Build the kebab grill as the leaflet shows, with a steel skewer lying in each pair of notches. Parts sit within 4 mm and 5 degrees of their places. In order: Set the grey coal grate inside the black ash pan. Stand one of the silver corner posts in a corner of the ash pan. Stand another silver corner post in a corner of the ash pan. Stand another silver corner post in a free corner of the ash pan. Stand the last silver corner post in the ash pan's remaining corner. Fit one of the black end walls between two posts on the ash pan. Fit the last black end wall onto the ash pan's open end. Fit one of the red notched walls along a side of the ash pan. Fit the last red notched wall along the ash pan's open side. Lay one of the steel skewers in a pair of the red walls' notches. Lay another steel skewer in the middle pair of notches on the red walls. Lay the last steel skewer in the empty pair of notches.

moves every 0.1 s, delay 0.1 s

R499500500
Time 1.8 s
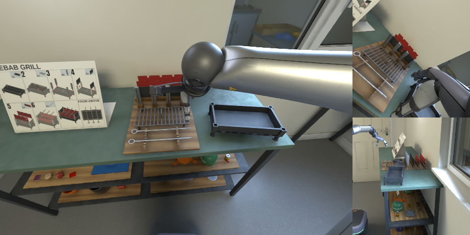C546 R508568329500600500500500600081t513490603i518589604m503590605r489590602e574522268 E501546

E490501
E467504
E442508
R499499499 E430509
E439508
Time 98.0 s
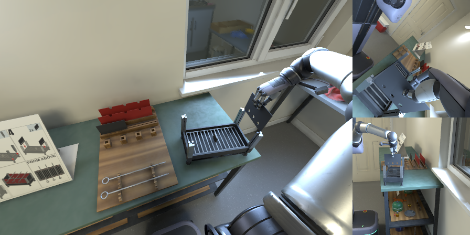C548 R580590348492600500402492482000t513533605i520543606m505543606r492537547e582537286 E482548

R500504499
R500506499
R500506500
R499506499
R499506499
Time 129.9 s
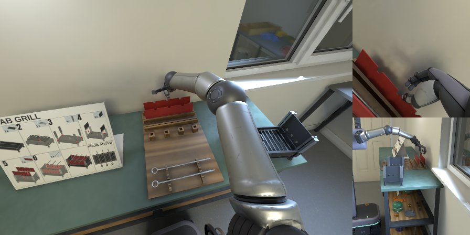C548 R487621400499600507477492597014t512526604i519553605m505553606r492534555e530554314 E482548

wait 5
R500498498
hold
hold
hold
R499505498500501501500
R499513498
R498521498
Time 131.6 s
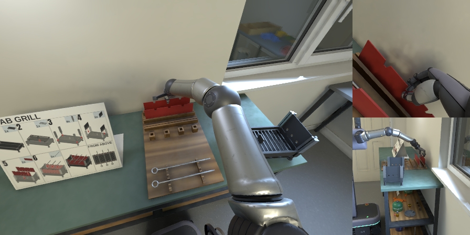C548 R486630400498600507478492597006t513529605i519548606m505547606r492534555e528558315 E482548

Rt500506500
Rt500504498i500497498m500498498
Rt501509496i499496498m499496497r500500498
Rt502514494i498494497m499493496
Rt502515494r500500497
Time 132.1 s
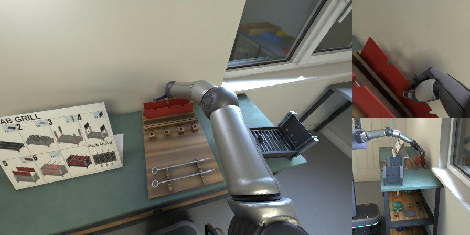C548 R486632400498600507478492597000t512533605i520544605m506544605r492534555e528559315 E482548

Ri498493497m499493496
Rr500500498
Ri499493497r500500498
R500495499r500500498
R500489499
R500480499r500500498
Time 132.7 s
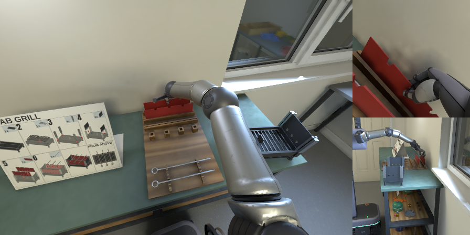C548 R487632400498600507478493597000t512534604i520543605m505544605r492534550e528559315 E482548

R499471499
R500461498501499499500
R501450497t501514495r500501498e512478496
R511444495
R528444491500500500500
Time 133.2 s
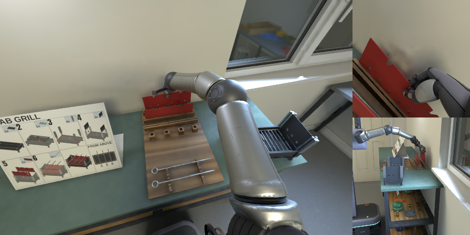C548 R487619400499600508477492597000t512534604i520544605m505543605r492535548e530553313 E482548

R545451486
R557460483r500501500
R564467481
R566471481
R567473480e559489474
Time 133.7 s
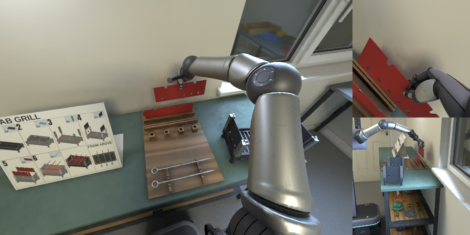C548 R507601395499600508477492597000t512534605i520543605m505544605r492536547e547539307 E482548

R567474480
R567474480
R567473480
R566473480
R564474481
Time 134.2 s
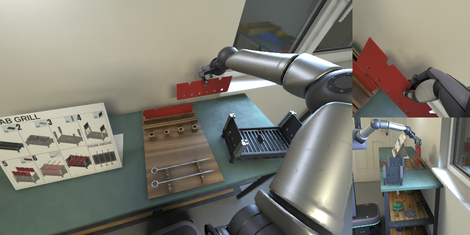C548 R535591388499600508477492597000t512534605i520543605m505544605r492536547e571536296 E482548

R557477483
R545482486e529515480
R530487490e520513487
Re511509493
R506495497
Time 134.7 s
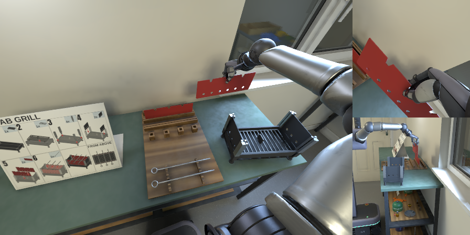C548 R555584383498600508477492597000t512534605i520543605m505544605r492536547e585541286 E482548

hold
hold
hold
B499499499
B492495489
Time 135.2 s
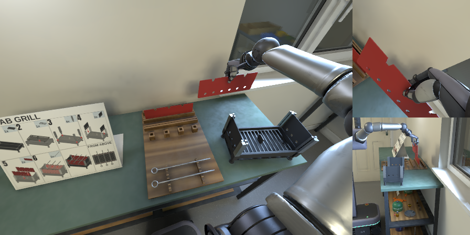C548 R557584383499600508477492597000t512534605i520543605m505544605r492536547e586542286 E482548

B479488471
B467481456
B463479451
B468481457
B481488473
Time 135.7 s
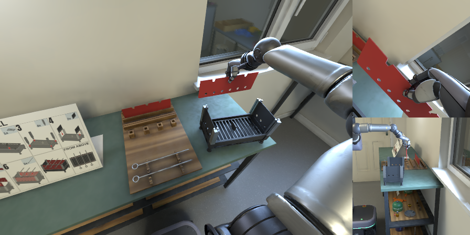C548 R557584382498600508477492597000t512533605i520543605m505544605r492536547e582542288 E482548

R490499504500499499500
hold
hold
hold
hold
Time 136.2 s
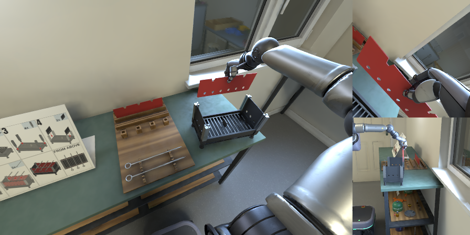C548 R557584382499600508476492597000t512533605i520543605m505544605r492536547e588542285 E482548

hold
hold
hold
R499503499499501503500
R500509498498502506500
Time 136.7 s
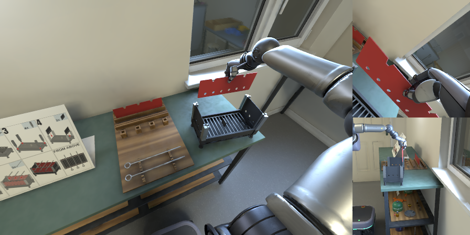C548 R557584383498600508476492597000t512533605i520543605m505544605r492536547e587542285 E482548

R500516498498502507500
R499519499t502515494m500494497
R498515499
hold
R499501498
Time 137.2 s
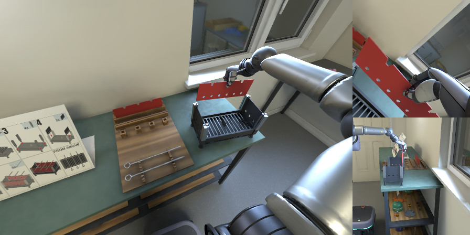C548 R556591383492600506479493597000t512534604i520543605m505544605r492536547e588545286 E482548

hold
hold
hold
hold
hold
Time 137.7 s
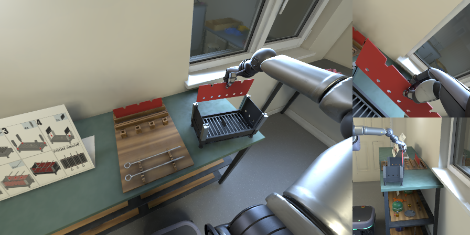C548 R556591383492600506479493597000t512534604i520543605m505544605r492536547e588545286 E482548

hold
R499495499
R499492499
hold
hold
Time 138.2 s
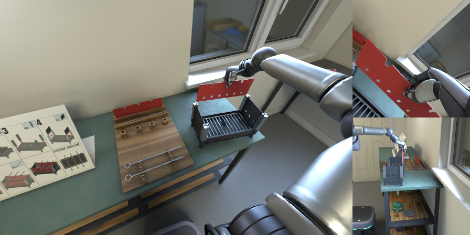C548 R557590383492600506479493597000t512534604i520543605m505544605r492536547e588545286 E482548

hold
R499497498
hold
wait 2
R499500497500501498500
R499501496501502496500
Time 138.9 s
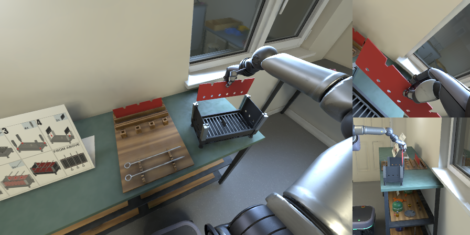C548 R556590383492600506479493597000t512534604i520543605m505544605r492536547e588545286 E482548

R499501496
hold
hold
hold
hold
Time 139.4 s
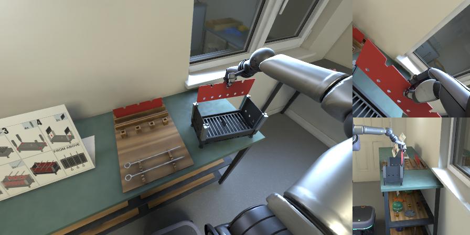C548 R557591382495600507480493598000t512534604i520543605m505544605r492536547e588544285 E482548

hold
hold
hold
hold
R499500499500501499500
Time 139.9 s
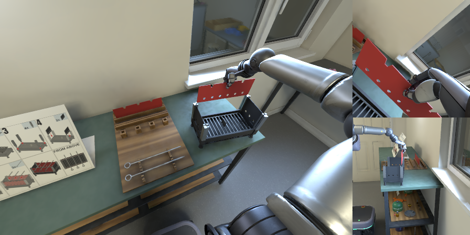C548 R557591382495600507480493598000t512534604i520543605m505544605r492536547e588544285 E482548

R499503499
R499505499
R499505499
R499505499
R499505499
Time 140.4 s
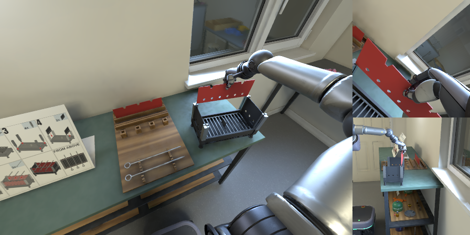C548 R557593382496600507481493598000t512534604i520543605m505544605r492536547e587544286 E482548

R499505499
R499505498
R500505498
hold
hold
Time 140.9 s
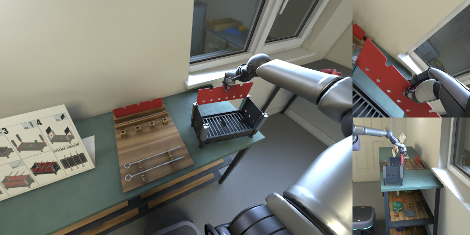C548 R557596382496600507481493598000t512534604i520543605m505544605r492536547e587544286 E482548

hold
hold
R498507499t503515493
R499518499
R499530499500500499500e501510505
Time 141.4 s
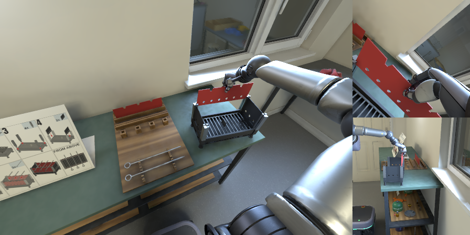C548 R557597382496600507481493598000t512534604i520543605m505544605r492536547e587545286 E482548

R499537499
R499539498
R499536498
R499528498
R499519498
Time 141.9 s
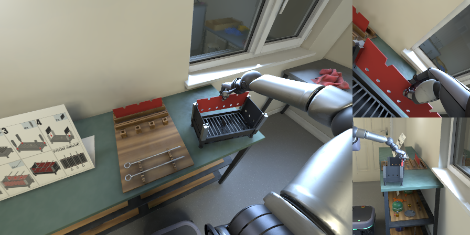C548 R557611382497600506481493598000t513534604i520543605m505544605r492536547e587548289 E482548

R499510499
hold
hold
hold
hold
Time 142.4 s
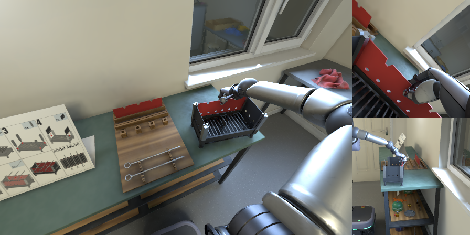C548 R557617382497600507481493598000t513534604i520543605m505544605r492536547e586549290 E482548

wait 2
R499500498t501508498i499496499m500496499
Rt500499500i500499500m500499500
Rt500499500i500502500m500502500
R499500499t500498500i500503500m500503500
Rt500498500i500504500m500504500
hold
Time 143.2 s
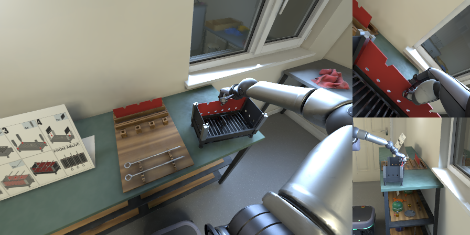C548 R557617382497600507481493598001t512531604i520545605m505546606r492536547e586549290 E482548

Ri500503500m500503500r500499503
Rr500498505
R499490499t500498500i500504500m500503500r500498505
R499474499r500499505
R495459503t500497500i500503500m500503500
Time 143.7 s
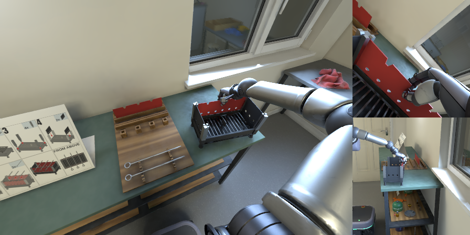C548 R557617382497600507481493598008t512529604i520549605m505550606r492534552e586549290 E482548

R489451510500502500500i500502500e492487502
R478460523500503499500r500500501
R466481536500505499500
R457501545501506499500
R452513549501507499500
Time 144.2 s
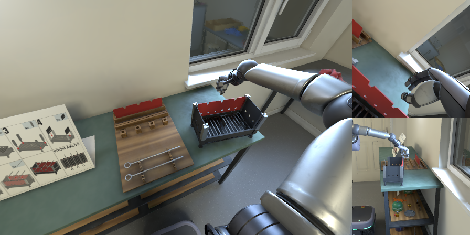C548 R551602389498600507484493598013t512527604i520553605m505553606r492534555e580544294 E482548

R456516545501506499500
R464514535501505499500
R475509523
hold
R494501504
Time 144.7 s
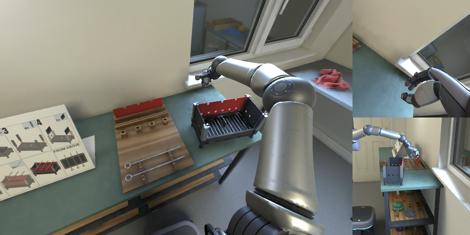C548 R536607405500600507492493599014t512527604i520553605m505553606r492534555e559548308 E482548

hold
R499499499
hold
B500501501
B500507510
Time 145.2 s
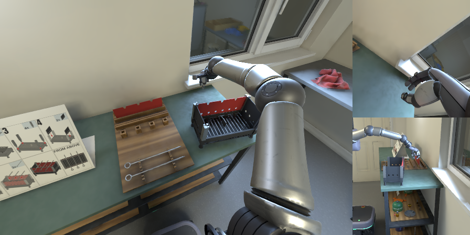C548 R534608406500600508492492599014t512527604i520553605m505553606r492534555e557549310 E482548

B500518525
B499531542
B499540555
B498545563
B498545564
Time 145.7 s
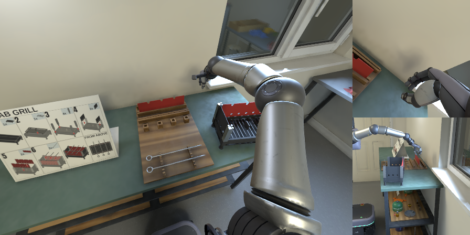C548 R534607406500600508492492599014t512527604i520553605m505553606r492534555e561548309 E482548

B498541558
B498533547
B499523532
B500510515
hold
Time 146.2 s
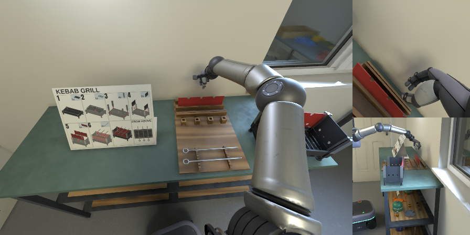C548 R535607406500600508492492599014t512527604i520553605m505553606r492534555e560549310 E482548

hold
hold
hold
hold
hold
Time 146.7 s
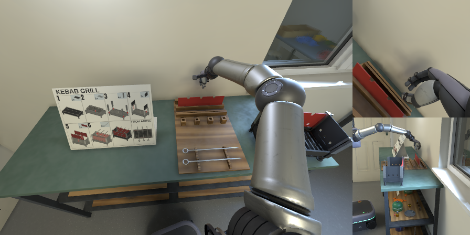C548 R534608406500600508492492599014t512527604i520553605m505553606r492534555e557549310 E482548

hold
R502506499
R502513499
R503523499
R503530499500501500500
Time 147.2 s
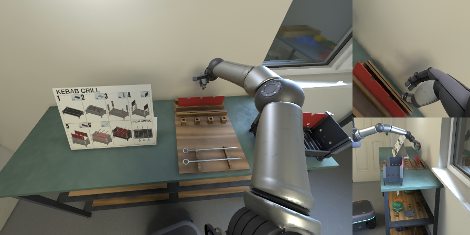C548 R535610406500600508492492599014t512527604i520553605m505553606r492534555e557549310 E482548

R503531498
R501525499
R500515498
hold
hold
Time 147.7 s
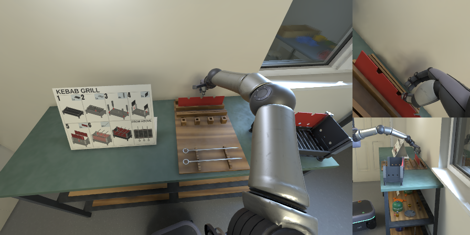C548 R536621406500600507493493599014t512527604i520553605m505553606r492534555e556554311 E482548

hold
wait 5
R499506499
R499513499
R499520499
R499523499t501504500i500496500m500495500
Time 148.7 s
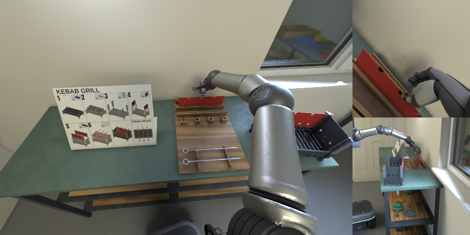C548 R536623406500600507493493599014t512527604i520553605m505553606r492534555e556555312 E482548

R499523499501499500500t501505500i500495500m500494500
R499520499i500495500m500494499
R499513499t500504500i500494500m500494499
R499507499500500500500t500504500i500495500m500494500
Rt500504500i500495500m500496500
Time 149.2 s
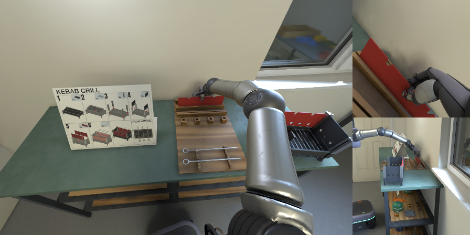C548 R536632406500600508492492599002t513531604i520547606m505546605r492534555e554559313 E482548

Rt500503499i499498499m500499499
Rt501508497i499497498m499497497r500500499
Rt501513494i498494496m499495496r500500497
Rt502514494m499495497
Rt502515494i498493496m500493497
